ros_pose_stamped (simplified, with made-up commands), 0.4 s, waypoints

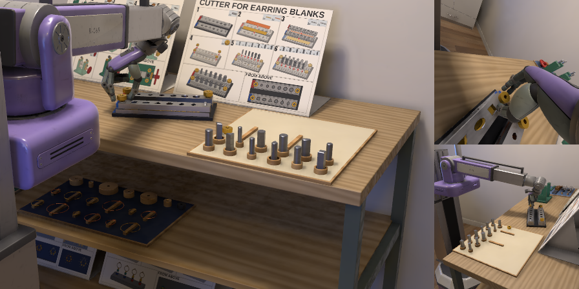R 624 181 53, -3 3 -100, -63 77 4, 31, tips 15 25 121, 23 70 123, 6 71 123, -8 31 78, -18 32 70. Base. Camera -864 -854 626, 83 42 -37, 45 -89 1
pose: {position: {x: 0.6240, y: 0.1807, z: 0.0535}, orientation: {x: 0.336, y: -0.942, z: -0.018, w: 0.008}}
gripper: {position: 0.0308}
thumb: {thumb_x: 0.0150, thumb_y: 0.0245, thumb_z: 0.1215}
index: {index_x: 0.0233, index_y: 0.0702, index_z: 0.1229}
middle: {middle_x: 0.0060, middle_y: 0.0705, middle_z: 0.1226}
ring: {ring_x: -0.0084, ring_y: 0.0314, ring_z: 0.0779}
little: {little_x: -0.0180, little_y: 0.0319, little_z: 0.0701}
base: {forward: 0.0000, left: 0.0000, turn_left: 0.000}

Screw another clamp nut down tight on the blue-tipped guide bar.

pose: {position: {x: 0.6239, y: 0.1804, z: 0.0544}, orientation: {x: 0.332, y: -0.943, z: -0.018, w: 0.008}}
gripper: {position: 0.0178}
thumb: {thumb_x: 0.0151, thumb_y: 0.0261, thumb_z: 0.1215}
index: {index_x: 0.0234, index_y: 0.0617, index_z: 0.1220}
middle: {middle_x: 0.0060, middle_y: 0.0629, middle_z: 0.1227}
ring: {ring_x: -0.0084, ring_y: 0.0313, ring_z: 0.0775}
little: {little_x: -0.0176, little_y: 0.0322, little_z: 0.0706}
base: {forward: 0.0001, left: 0.0000, turn_left: 0.000}
